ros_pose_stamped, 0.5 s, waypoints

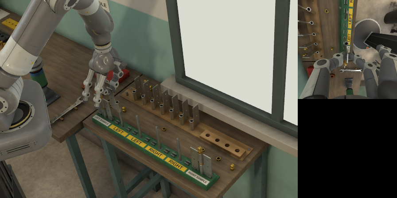R 395 198 211, -7 -7 -99, -85 -51 10, 0, tips 0 -12 175, 30 94 177, 0 8 177, -30 95 176. Camera 301 -1243 1365, 12 75 -65, 95 -28 -14
pose: {position: {x: 0.3947, y: 0.1980, z: 0.2107}, orientation: {x: 0.869, y: -0.492, z: -0.016, w: 0.048}}
gripper: {position: 0.0000}
thumb: {thumb_x: 0.0000, thumb_y: -0.0120, thumb_z: 0.1748}
index: {index_x: 0.0303, index_y: 0.0943, index_z: 0.1766}
middle: {middle_x: 0.0000, middle_y: 0.0083, middle_z: 0.1773}
ring: {ring_x: -0.0303, ring_y: 0.0951, ring_z: 0.1759}

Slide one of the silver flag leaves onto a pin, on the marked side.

pose: {position: {x: 0.3946, y: 0.1981, z: 0.1428}, orientation: {x: 0.869, y: -0.492, z: -0.015, w: 0.047}}
thumb: {thumb_x: 0.0000, thumb_y: 0.0045, thumb_z: 0.1665}
index: {index_x: 0.0303, index_y: 0.0951, index_z: 0.1761}
middle: {middle_x: 0.0000, middle_y: -0.0183, middle_z: 0.1627}
ring: {ring_x: -0.0303, ring_y: 0.0954, ring_z: 0.1758}
